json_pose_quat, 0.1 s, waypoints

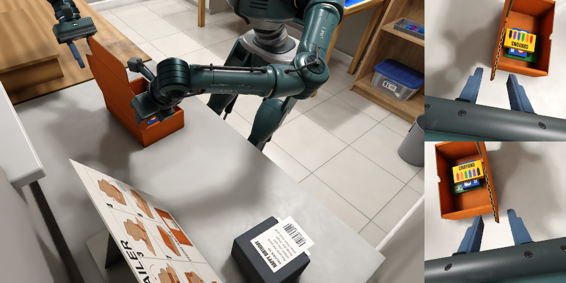R 588 -198 161, 2 59 -81, 100 -2 2, 40. L 590 128 164, 1 -57 -82, -100 0 -1, 40. Base. Camera 861 638 653, -49 -49 -72, -74 67 5
{"right": {"position": [0.588, -0.198, 0.161], "rotation": [0.211, -0.676, -0.669, -0.225], "gripper": 0.040}, "left": {"position": [0.590, 0.128, 0.164], "rotation": [0.208, 0.672, -0.677, 0.215], "gripper": 0.040}, "base": [0.000, 0.000, 0.000]}

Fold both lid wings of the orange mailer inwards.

{"right": {"position": [0.589, -0.196, 0.159]}, "left": {"position": [0.589, 0.127, 0.162], "rotation": [0.212, 0.675, -0.674, 0.214]}}
